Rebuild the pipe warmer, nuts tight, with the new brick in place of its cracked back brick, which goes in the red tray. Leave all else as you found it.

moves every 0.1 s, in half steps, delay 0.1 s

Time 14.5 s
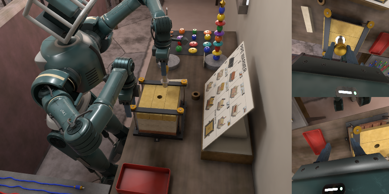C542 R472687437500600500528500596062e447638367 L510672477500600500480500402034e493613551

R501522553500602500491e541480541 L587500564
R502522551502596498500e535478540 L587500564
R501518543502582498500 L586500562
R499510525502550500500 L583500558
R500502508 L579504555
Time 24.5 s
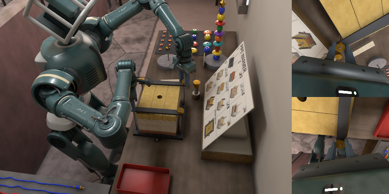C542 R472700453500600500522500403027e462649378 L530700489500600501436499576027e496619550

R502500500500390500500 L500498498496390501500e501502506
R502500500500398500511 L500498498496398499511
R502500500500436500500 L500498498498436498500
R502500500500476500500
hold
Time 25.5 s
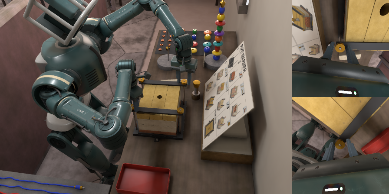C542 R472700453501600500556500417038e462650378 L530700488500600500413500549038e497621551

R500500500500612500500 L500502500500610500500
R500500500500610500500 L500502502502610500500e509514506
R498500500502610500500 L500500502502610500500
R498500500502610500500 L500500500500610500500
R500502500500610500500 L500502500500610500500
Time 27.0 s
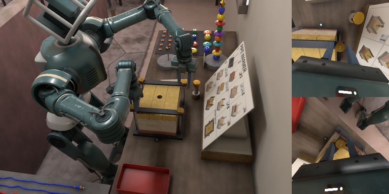C542 R472700453500600500444500583038e462643378 L531700489500600500588500452038e501636557

R500500500500610500500 L500500498500610500500
R500500500500610500500 L500500500500610500500
R500500500500610500500e496482503 L500500500500610500500e500506502
R500500500500612500500 L500500500502612500500
R500500500500612500500 L500500500502612500500
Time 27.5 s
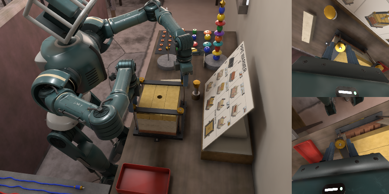C542 R472700453500600500543500590038e461639379 L531700488500600500503500400038e502639558

R500500500500610500500 L500500500500610500500
R500500500500602500500 L500500500500602500500
R500500500500564500500 L500500500500564500500
hold
hold
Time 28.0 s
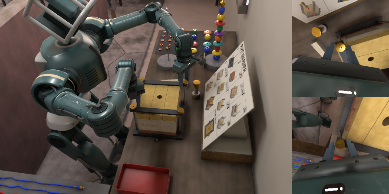C542 R472700453500600500595500531038e460636379 L530700488500600500430500429038e502642558

R500498500500500500480 L500500500500500500480
hold
R500500500
hold
hold
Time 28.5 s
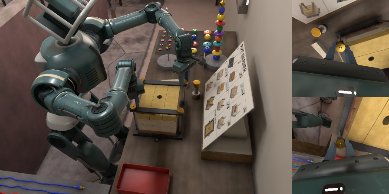C542 R472700453500600500595500531028e460636379 L530700488500600500429500429028e502642558

hold
R502500502500454500500e500500500 L500500500500454500500e500488498
R502500502500406500500 L500500500500406500500
R502500502500388500500 L500500500500390500500
R502500500500388500500 L500500500500390500500
R502500500500388500500e502510498 L500500500500390500500e498486498
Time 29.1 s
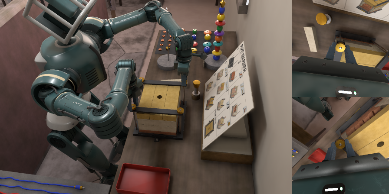C542 R472700453500600500557500582028e461638379 L530700488500600500487500401028e502640558

R502500500500388500500 L500500500498390500500
R502500500500388500500 L500500500498390500500
R502500500500390500500 L500500500498390500500
R502500500500390500500e502510500 L500500500498390500500e496484499
R502500500500388500500 L500500500500390500500
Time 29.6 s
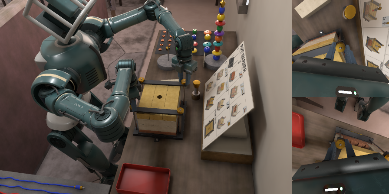C542 R472700453500600500458500591028e461642378 L530700489500600500579500438028e502637558

R502500500500388500500 L500500498500388500500
R502500500500388500500 L500500498500388498500
R502500500500388500500e499506496 L500500498500390498500
R502500500500388500500 L500500498498390500500e495482497
R502500500500390500500 L500498498498390500500
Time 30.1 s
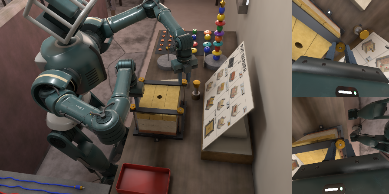C542 R472700453500600500400500508028e462644378 L530700489500600500593500538028e501634557

R502500500500390500500 L500498498500390500500
R502500500500388500500 L500498498498390500500
R502500500500390500500 L502498498498390500500e494480493
R502500500500388500500 L502498498498388500500
R504500499500388500500e500504498 L502498498498390500500
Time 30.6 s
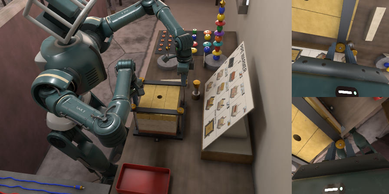C542 R472700453500600500442500418028e462647378 L530700489500600500514500599028e500629555

R504500499500388500500 L502498498498390500500
R504500499500390500500 L502498498498388500500
R504500499500390498500 L500498498498390498500e492476491
R504500499500390498500 L500498498498390498500
R504500499500388498500 L500498498498388500500
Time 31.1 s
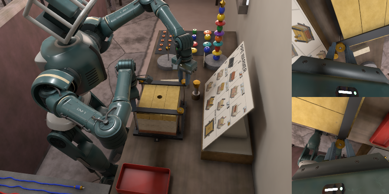C542 R472700453500600500542500409028e463650378 L530700489500600500422500562028e498624553

R504500499500396500510e500502498 L500498498498396500510
R502500500500436500500 L500498498498436500500e492482489
R500500500500478498500 L500498498500478500500
hold
R500502500500508500500 L500502502500508500500
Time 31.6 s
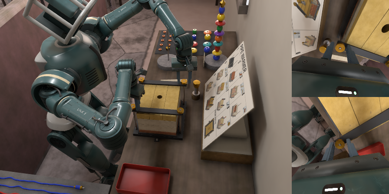C542 R472700453501600500586499449038e463651378 L530700488500600500400500506038e496619550

R500500500500546500500 L500502502500548500500
R500500500500588500500 L500502500500588500500
R500500500500608500500 L500500500502606500500
R500500500500610500500 L500500502502610500500
R500500500502610500500 L500500502500610500500
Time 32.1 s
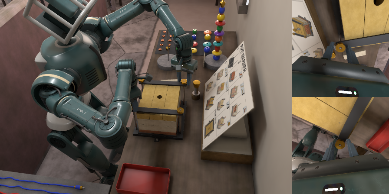C542 R472700453500600500537499407038e463650378 L530700488500600500425500566038e497623552

R500500500502610500500 L500500500500610500500
R500500500500610500500e498484498 L500500500500610500500
R500500500500612500500 L500500500502610500500
R500500502500612500500 L500500500502610498500e505512505
R500500500500610500500 L502500500500610500500
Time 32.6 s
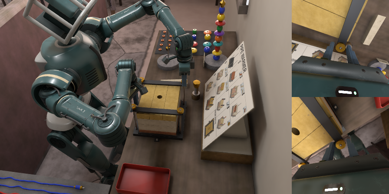C542 R472700453500600500438500421038e462647378 L530700488500600500519500598038e500629555

R500500500500610500500 L500500500500610500500
R500500500502610500500 L500502502500612500500
R500500500502610500500 L500500500500610500500
R500500500500610500500 L500500500502610500500e502510502
R500500500500610500500 L500500500502610500500
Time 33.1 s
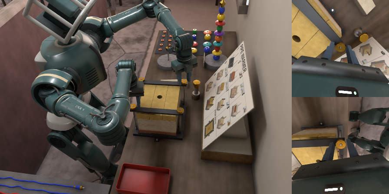C542 R472700453500600500401500514038e462645378 L530700488500600500594500533038e501633557

R500500500500610500500e496480501 L500500500500610500500
R498500500500612500500 L500502500500612500500
R500498500500610500500 L500500500500610500500
R500500500500610500500 L500500500502610500500e502510502
R500500500500610500500 L500500502502610500500
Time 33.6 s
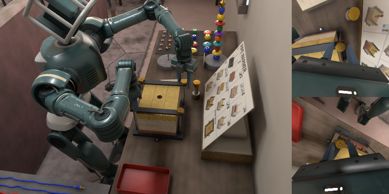C542 R472700453500600500462500592038e461641378 L530700488500600500576500435038e502637558

R500500500500610500500 L500500500500610500500
R500500500500612500500 L500502500500610500500e501508504
R500500500500612500500 L500500500502610500500
R500500500500610500500 L500500500502612500500
R500500500500610500500 L500500500500612500500
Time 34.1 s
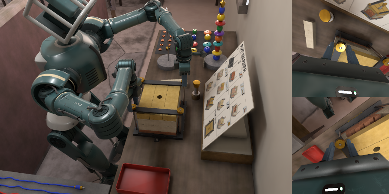C542 R472700453500600500561500579038e461638379 L530700488500600500482500402038e502639558

R500500500500604500500e496482503 L500500500500602500500
R500500500500564500500 L500500500500564500500
R500500500500522500500
R500500500
R500500500500500500480 L500500500502500500480
